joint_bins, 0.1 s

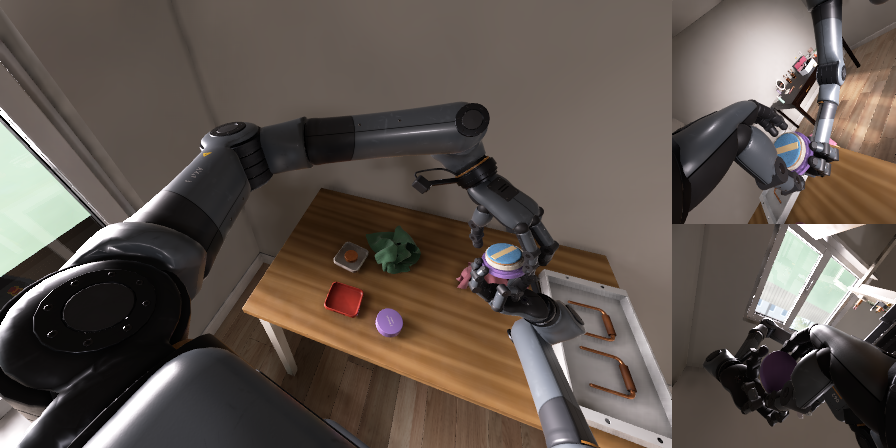R joints 23 14 -19 54 -37 108 -85, 510 -84 324, 0 36 93, -54 79 -30, 63, tips 17 8 124, 27 88 125, 6 88 124, -14 43 56. L joints 73 47 -59 98 128 -58 -62, 510 -70 350, -1 -36 -93, 38 86 -33, 75, tips 17 -1 123, 28 -92 125, 6 -93 124, -13 -40 67. Torso joints 761. Camera 119 41 716, 59 35 -73, 52 -86 0

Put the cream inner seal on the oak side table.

128 128 128 128 128 128 128 128 128 128 128 128 128 128 128 128 128 128 128 128 128 128 128 127 128 128 128 202 128 128 128 128 128 128 128 128 128 128 128 128 128
